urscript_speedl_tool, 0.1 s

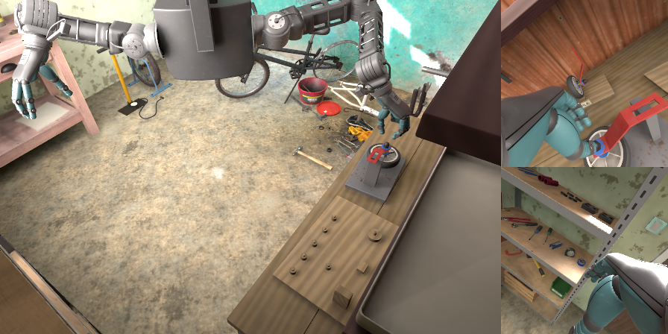R -561 479 757, 12 99 -8, -49 -1 -87, 96, tips 15 -12 123, 21 106 124, 4 106 125, -13 107 122. L 411 717 858, -1 100 0, -84 -1 54, 24, tips 16 -27 125, 23 -67 125, 6 -66 125, -10 -40 66. Base. Camera 882, -4 70 71, 100 6 0

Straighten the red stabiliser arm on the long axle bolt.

speedl(in_tool([0.000, 0.000, 0.000, 0.00, 0.00, 0.00]), a=5) # right
rq_move(0) # right
set_thumb([0.000, 0.000, 0.000]) # right
set_index([0.000, 0.000, 0.000]) # right
set_middle([0.000, 0.000, 0.000]) # right
set_ring([0.000, 0.000, 0.000]) # right
speedl(in_tool([0.020, 0.000, -0.007, 0.00, 0.00, 0.00]), a=5) # left
rq_move(179) # left
set_thumb([-0.004, 0.054, 0.000]) # left
set_index([0.000, -0.055, 0.000]) # left
set_middle([0.000, -0.055, 0.000]) # left
set_ring([0.000, 0.000, 0.000]) # left
set_base([0.000, 0.000, 0.00])
